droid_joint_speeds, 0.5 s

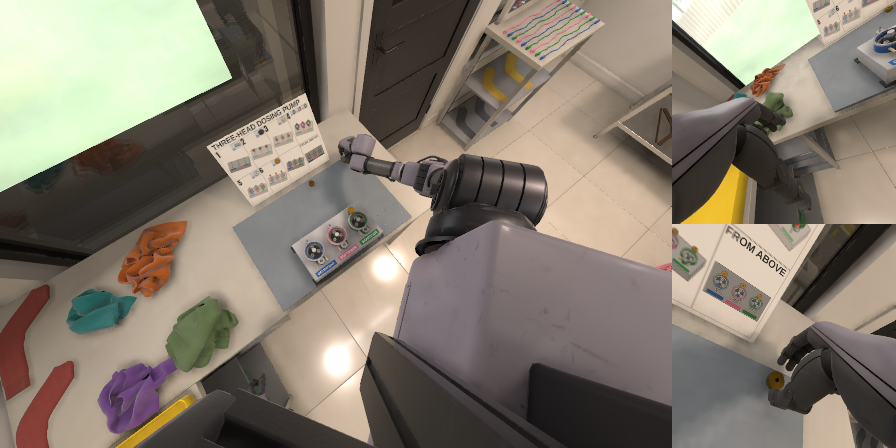R joints -9 36 61 11 -28 50, 339 -649 844, 0 0 -100, 71 -70 0, 36, tips 15 21 124, 23 72 125, 5 72 126, -11 40 66, -27 37 59. L joints -39 2 143 13 -69 -19, 250 240 1022, 0 0 -100, -94 34 0, 96, tips 15 12 123, 26 -105 124, 5 -106 125, -16 -106 122, -40 -102 103. Torso joints 647. Base. Camera 177 -49 1732, 10 -30 -95, -94 -33 0

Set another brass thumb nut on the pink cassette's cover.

[0.07, -0.05, -0.14, -0.01, 0.08, -0.05, 0.70, 0.001, 0.011, 0.000, 0.000, -0.008, 0.000, 0.000, -0.013, 0.000, 0.000, 0.000, 0.000, 0.000, 0.000, 0.000, 0.00, 0.00, 0.00, 0.00, 0.00, 0.00, 0.00, 0.000, 0.000, 0.000, 0.000, 0.000, 0.000, 0.000, 0.000, 0.000, 0.000, 0.000, 0.000, 0.000, 0.000, 0.000, 0.000, 0.000, 0.000, 0.000]
